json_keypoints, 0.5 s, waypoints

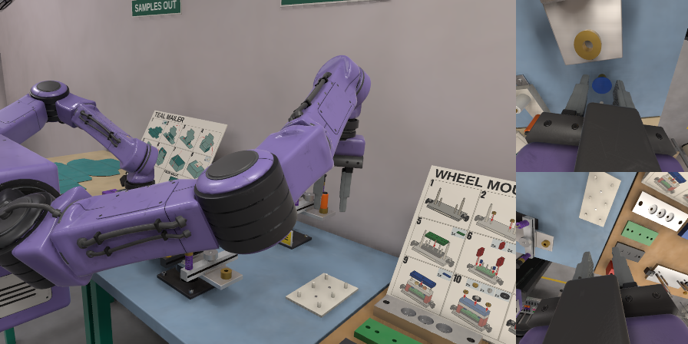R 508 -393 232, 0 1 -100, 55 -84 0, 34. L 384 61 34, 0 0 -100, -96 29 0, 42. Base. Camera -80 -779 477, 69 67 -27, 70 -71 4
{"right": {"points": [508.2, -393.8, 351.9, 493.7, -370.6, 231.9, 523.1, -415.8, 231.8]}, "left": {"points": [384.6, 61.1, 153.6, 354.5, 70.0, 33.6, 414.1, 51.8, 33.5]}, "base": [0.0, 0.0, 0.000]}

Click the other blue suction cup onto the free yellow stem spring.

{"right": {"points": [508.4, -393.9, 351.7, 493.9, -370.7, 231.8, 523.3, -415.9, 231.6]}, "left": {"points": [384.6, 60.8, 139.3, 354.6, 69.7, 19.3, 414.2, 51.4, 19.2]}, "base": [0.2, 0.0, 0.000]}
